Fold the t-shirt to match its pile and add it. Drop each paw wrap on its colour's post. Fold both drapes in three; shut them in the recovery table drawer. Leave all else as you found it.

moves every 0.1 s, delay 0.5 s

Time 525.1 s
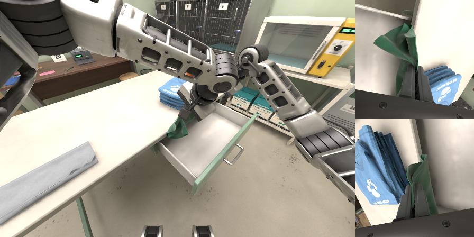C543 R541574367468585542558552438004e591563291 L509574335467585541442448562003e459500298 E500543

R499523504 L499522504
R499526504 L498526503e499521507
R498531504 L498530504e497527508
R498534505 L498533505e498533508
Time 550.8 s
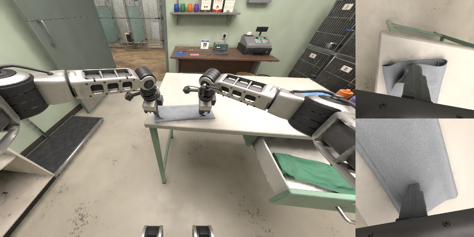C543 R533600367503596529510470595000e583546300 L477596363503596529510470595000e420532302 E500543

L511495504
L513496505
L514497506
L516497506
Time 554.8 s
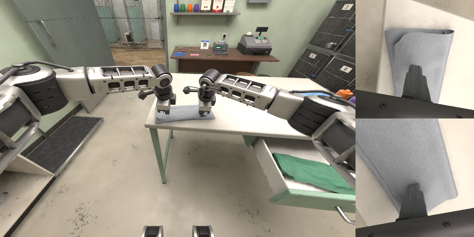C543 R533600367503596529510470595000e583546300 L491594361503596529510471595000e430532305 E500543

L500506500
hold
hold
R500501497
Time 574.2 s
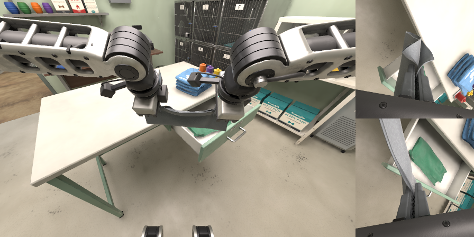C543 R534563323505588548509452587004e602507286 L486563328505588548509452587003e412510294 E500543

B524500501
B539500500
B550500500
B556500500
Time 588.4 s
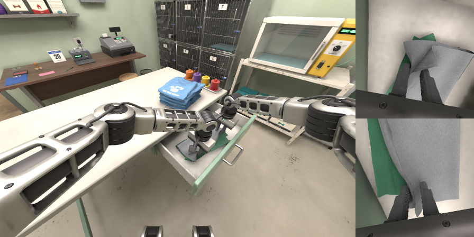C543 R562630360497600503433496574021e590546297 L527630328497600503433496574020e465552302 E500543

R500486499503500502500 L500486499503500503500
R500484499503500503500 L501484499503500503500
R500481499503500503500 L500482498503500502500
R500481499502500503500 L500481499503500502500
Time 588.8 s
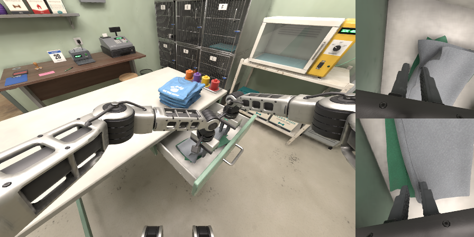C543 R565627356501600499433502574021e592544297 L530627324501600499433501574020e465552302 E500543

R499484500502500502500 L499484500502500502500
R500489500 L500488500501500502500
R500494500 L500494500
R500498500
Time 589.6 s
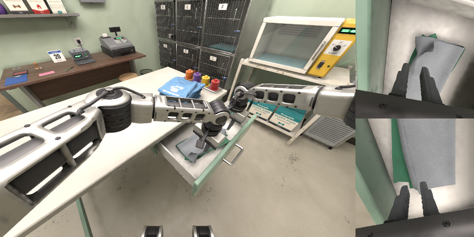C543 R566614356495600506433492574021e600536293 L530614324494600506433492574020e465543304 E500543

R500488498502500502500 L490500509
R501483497504499503500 L486501513502500502500
R501480495504499504500 L484501515503500503500
R502481493504499505500 L484502514504500503500
R503483492504499504500 L485502513503500503500e495494502
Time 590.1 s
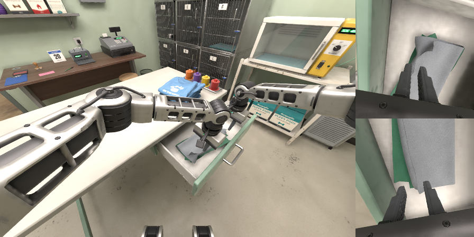C543 R565614355495600506433492574037e601535292 L530614324494600506433492574000e465543304 E500543

R504487491504499504500 L488503510502500502500e495497501
R505490490504500504500 L491505508502500502500e497501500
R507492488505500503500 L493511506502500501500e499504500
R509493485505500503500 L493516505501500501500
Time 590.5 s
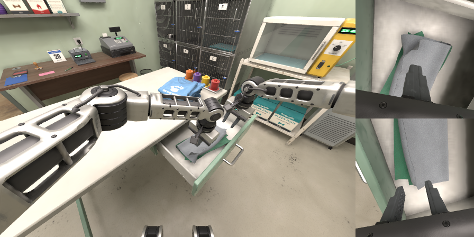C543 R566606353490599511433485573037e606532288 L524614330491599510433487573000e462542304 E500543

R510495483504500504500 L493518503501500501500
R511497483504500503500 L496519502
R510499483505500503500 L498518499
R509500484505501504500 L500516496499500499500
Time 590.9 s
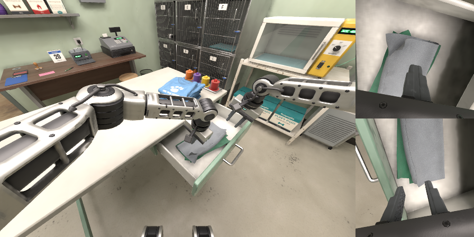C543 R568601349484597518433476571037e613530281 L519617334488598513434482573000e460542305 E500543

R509500484505501505500 L502511493498500498500
R509501484506500504500 L503507491497500497500
R508503484506500504500 L505503487496500496500
R508505484505500505500 L505502484495500496500
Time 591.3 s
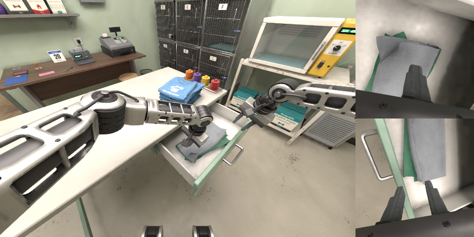C543 R572599342479595525435468569037e621530271 L517625335487598514434480573000e460545304 E500543

R508506484505500505500 L506501482495500496500
R508507484505500504500 L506501481496500496500
R507508485505500504500 L506501481496500496500
R506509485505500504500 L505502481496500496500e497501501
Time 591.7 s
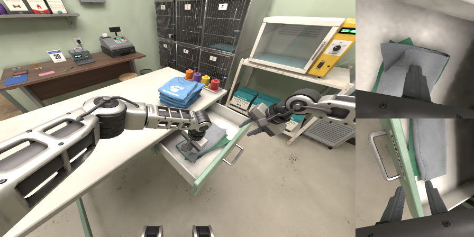C543 R576599335474591533438458566037e627532259 L518629332490599511434485573000e459549304 E500543

R505511486505501504500 L506503481496500496500
R505513486505501504500 L505502483496500497500
R502514488505500505500 L504499488497500498500
R501515490504500505500 L503495493
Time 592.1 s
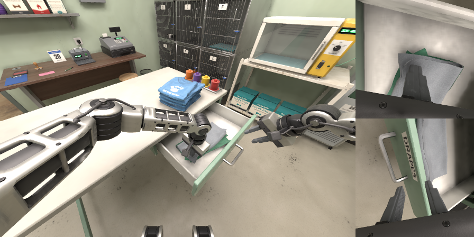C543 R579602328468586540441449562037e631534247 L520629324496600504433494574000e457551304 E500543

R500517491504500504500 L502488496
R498518492505500504500 L502480498501500501500
R497517494505500504500 L501477499502500502500
R497515495504500504500 L501478500503500503500
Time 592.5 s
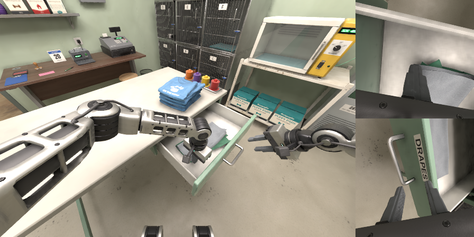C543 R581607322463580547445440558037e632534238 L522630316501600499433502574000e455551304 E500543

R496514496503500503500 L501480503503500503500
R495513497503500503500 L502480505503500503500
R494511499503499503500 L501481507503500503500
R495511499502500503500 L501482508503500503500
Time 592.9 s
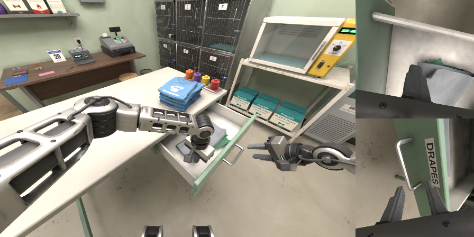C543 R581614318458574552449433554037e632535235 L523624315501600499433501574000e454549304 E500543

R496509500502500502500 L501485508503500502500
R498506501 L501490506502500502500
R499503501
R500501500501500501500 L500499501
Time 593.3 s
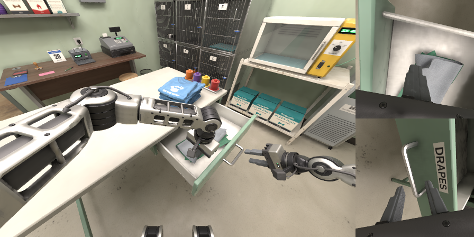C543 R579620317454569556453428550037e632536237 L524615316496600504433495574000e456543305 E500543

hold
hold
hold
R500500500500500500500 L497502505
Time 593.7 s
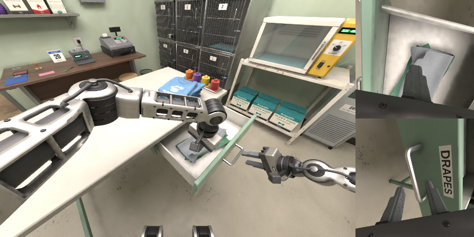C543 R577623317453567558454426549037e632538240 L524609319493599508433490574000e458540305 E500543

L494504509501500501500
L491506513
L490508515501500501500
L490510515502500501500
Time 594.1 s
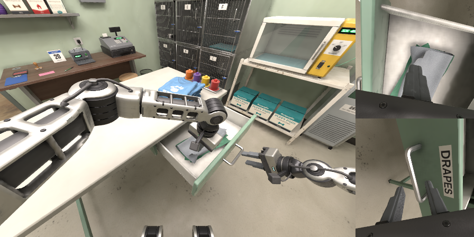C543 R577623317453566558454425548037e631538239 L524609319493599508433490574000e458539305 E500543

L491512514502500501500
L493513512501500501500
L495514510501500501500
L496516508
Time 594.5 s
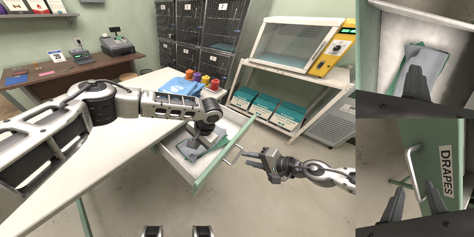C543 R577623317453566558454425548037e631538239 L521611323492599509433488574000e457540306 E500543

L496518507
L497519505
L499518502
L502516495497500498500
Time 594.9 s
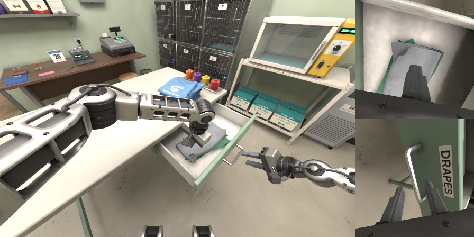C543 R577623317453566558454425548037e632538239 L518616329490599510433486573000e456542305 E500543

L504514488495500495500
L505511483493500493500e491507499
L506508480493500493500e493505500
L506507480493500494500
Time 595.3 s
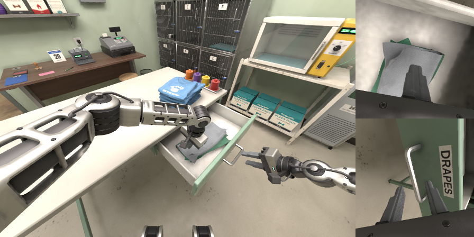C543 R577623317453566558454425548037e632538239 L516624332490599511434485573000e456547305 E500543

L506507481493500494500
L504507488495500496500
L502508493497500498500
hold
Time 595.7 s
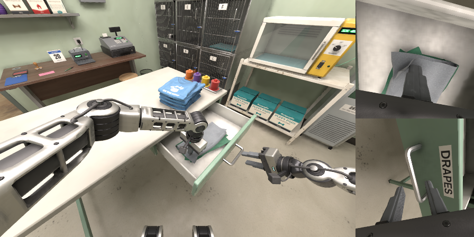C543 R577623317453566558454425548037e632538239 L518630326498600503433496574000e455551304 E500543

hold
L500500500
hold
hold
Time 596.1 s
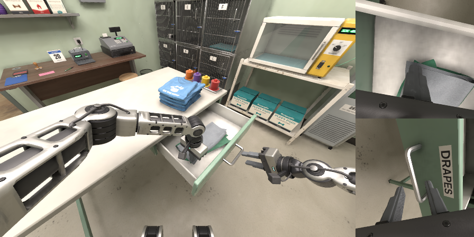C543 R577623317453566558454425548037e632538239 L520633320504600495433507574000e452554303 E500543

R497502501
R496504503e499499511
R496506505500501499500e499496516
R496507508e497498519
R495510508e496503518
R494510508
R494510508
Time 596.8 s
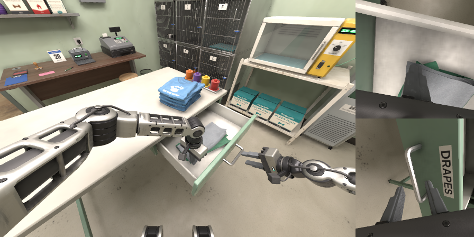C543 R577624317453566558454425548037e631539240 L520634319505600494433508574000e452555303 E500543

R493510508
R494508508
R496506505
R498504503
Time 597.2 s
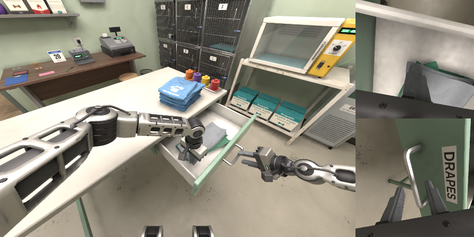C543 R575627320454567559454426548037e630539247 L520634319505600494433508574000e452555303 E500543

hold
R500500500
hold
hold
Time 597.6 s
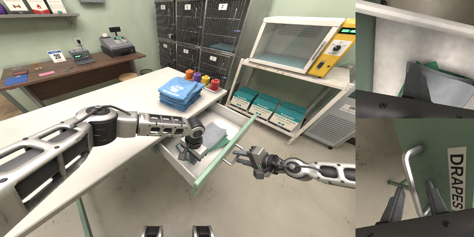C543 R572631323454567558454426549037e628541254 L520634319505600494433508574000e452555303 E500543

hold
R500500500500500500464 L500493500501500500500
L500484500
L500476501502500501500
L500471501502500502500
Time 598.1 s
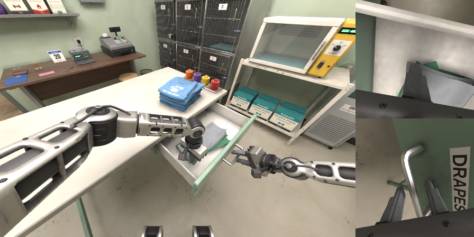C543 R571632324454567559454426549037e628542255 L520634319505600494433508574000e452555303 E500543

L499469501502500502500
L498470500502500502500
L495470500502500502500e495480504
L492469499502500503500e495477504
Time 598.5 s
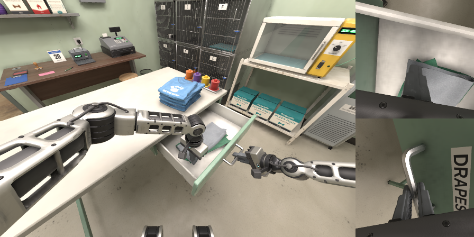C543 R571632324454567558454426549012e628542255 L520629319505600495433507574000e451554303 E500543

L489470498502500503500
L486471497502500503500
L484473496502500502500
L483476495503500502500
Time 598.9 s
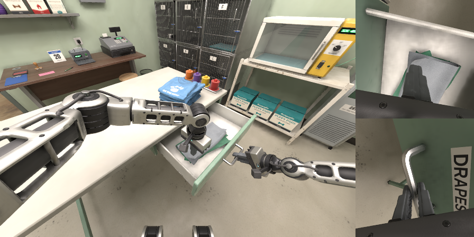C543 R571632324454567558454426549012e628542255 L520616319502600499433502574000e450546305 E500543

L482479494502500502500
L480481494501500502500
L477482492501500502500
L475484491502500502500
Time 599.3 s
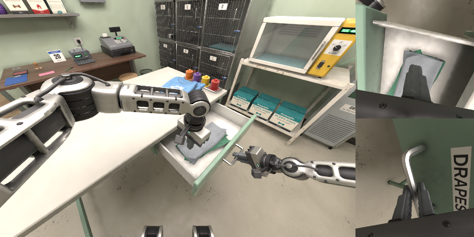C543 R571632324454567558454426549012e628542255 L514603318498600502433497574000e446537307 E500543

L473485490502500502500
L472487489502500502500e477488494
L477491491e481491494
L484495494500500501500e485493495
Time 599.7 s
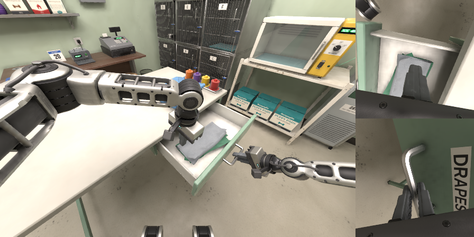C543 R571632324454567558454426549012e628542255 L506594316495600505433493574000e438531306 E500543

L491498497e493496497
L497499499e498499499
Le502502501
hold
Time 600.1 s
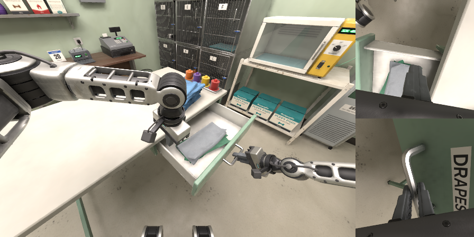C543 R571633324454567558454426549012e628542255 L494588311493599509433488574000e428527304 E500543

hold
hold
hold
R496499504 L497499499500499500540
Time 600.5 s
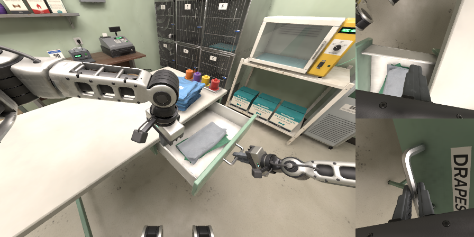C543 R571632324454567558454426549012e628541255 L491586310492599509433488574000e424524303 E500543

R493499508 L493498499500499500540
R488499513 L489498500500499500540
R485499517 L487497501500499500534
R483499518 L486497500500498500500
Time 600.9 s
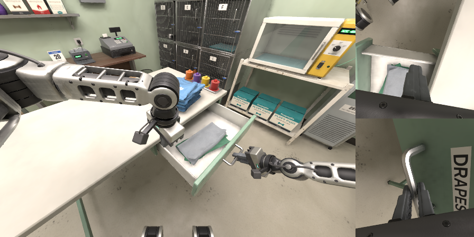C543 R571633324454567558454426549012e628542255 L491587310492599509433488574000e424526303 E500543

R483499518 L486497500
R484500518 L486497500500498500500
R484500518 L486497500
R484500517 L486497501500499500500
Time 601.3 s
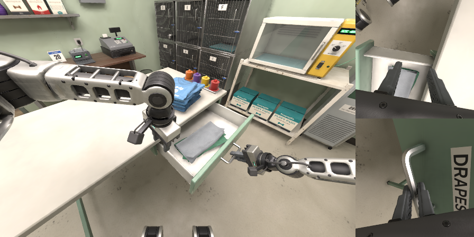C543 R569633327454567558454426549012e626542259 L488586310492599509432488573059e421525302 E500543

R484500518 L487497501499498500500
R484500518 L487497500
R484500518 L486497500500498500500
R484500518 L486497500
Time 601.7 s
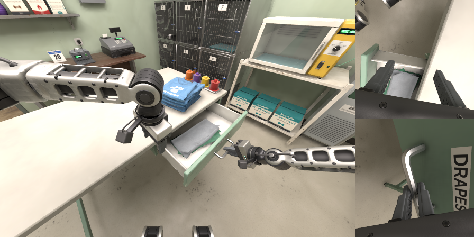C543 R563633334454567558454426549012e622541269 L482585310492599509430488571070e416525300 E500543

R484500518 L487497500500499500500
R484501518 L487497500500498500500
R484501517 L486497500
R484501517 L486497501499499499500
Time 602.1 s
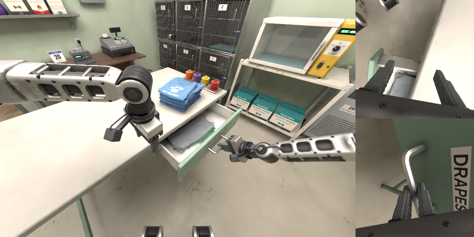C543 R557633340454567558454426549012e617540277 L476584310491599508429488569070e410525297 E500543

R484501517 L487497501499498499500
R484501518 L487497500
R484501518 L486497500500498500500
R484501517 L486497501
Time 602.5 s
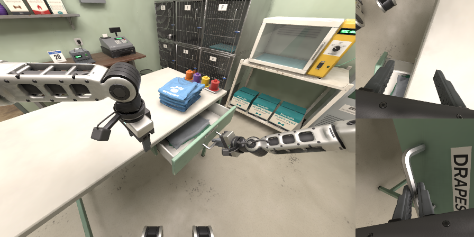C543 R551633346454567558454426549012e611540284 L470582310491599508427488567070e404524294 E500543

R485501517 L486497501500499500500
R485501517 L487497500500498500500e491497490
R484502517 L487497500e492496490
R484502518 L486497500499498500500
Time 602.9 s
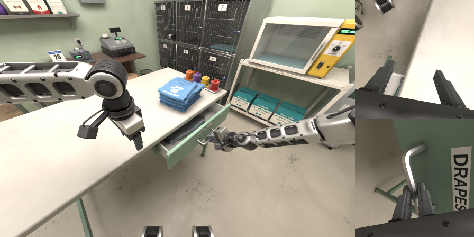C543 R544633353454567558454426549012e604540289 L464581310492599507426489566070e399524289 E500543

R484502517 L486497501
R485502517 L486498501500499500500
R485502517 L487498500500499500500
R488502514 L490498500500498500500
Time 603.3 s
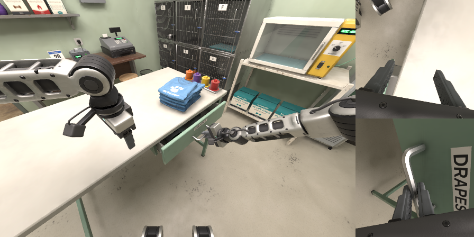C543 R539632359454567558454426549012e598541294 L458578310492599507424489564070e394523285 E500543

R491502510 L493498501
R495502506 L496499501
hold
hold
